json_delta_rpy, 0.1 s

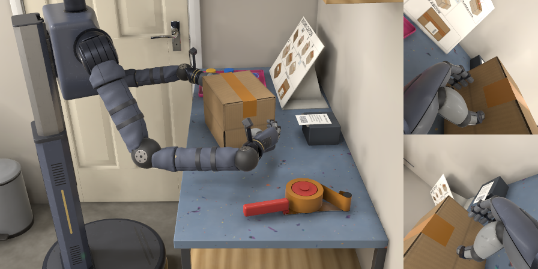R 534 -392 128, 15 98 -12, 99 -14 4, 60, tips 15 9 124, 21 84 125, 4 84 125, -12 85 121, -27 87 109. L 562 -31 122, -9 -100 0, -98 9 17, 60, tips 15 -9 124, 21 -84 125, 4 -85 125, -13 -85 122, -27 -84 111. Base. Camera -130 -1658 889, 30 82 -49, 93 -36 -4

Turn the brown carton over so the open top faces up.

{"right": {"position": {"x": 0.5, "y": 2.6, "z": -0.9}, "rotation": {"roll": 1.3, "pitch": 0.2, "yaw": 0.7}}, "left": {"grip": 0.62}}
